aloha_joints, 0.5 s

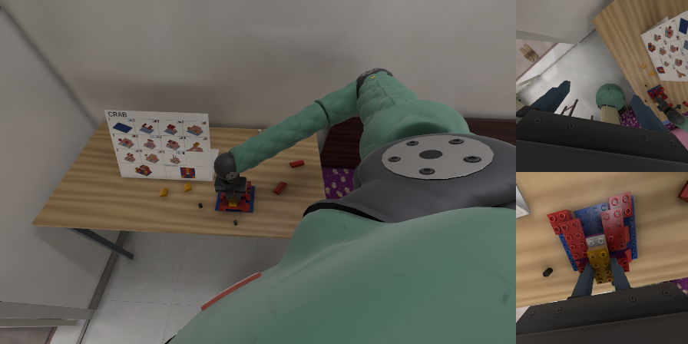R joints 56 57 -97 125 53 -73 117, 499 -233 790, 0 0 -100, -68 -74 0, 30. L joints 109 57 -95 107 103 -98 50, 734 323 1314, 0 0 -100, 0 -100 0, 110. Torso joints 802. Head -39 54. Camera 119 -45 1551, 44 -37 -82, -63 -78 1
[1.897, 1.000, -1.651, 1.864, 1.792, -1.703, 0.872, 1.00, 0.985, 1.003, -1.696, 2.182, 0.926, -1.270, 2.043, 0.28, 0.802, -0.683, 0.949]

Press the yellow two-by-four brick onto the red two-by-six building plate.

[1.898, 1.001, -1.651, 1.866, 1.792, -1.703, 0.873, 1.00, 0.983, 1.003, -1.696, 2.181, 0.927, -1.271, 2.044, 0.62, 0.803, -0.681, 0.949]
